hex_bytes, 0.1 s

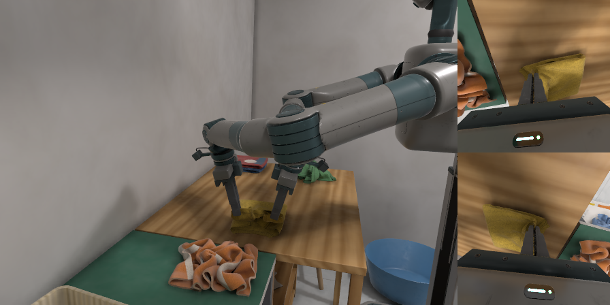R 147 432 969, -19 95 23, -25 18 -95, 4. L 31 432 992, 24 97 9, 21 -14 97, 4. Base. Camera 1254, 0 24 97, 100 -1 0

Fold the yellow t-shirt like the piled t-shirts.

802802809800800800FC08037FB807800800800FC4800800800
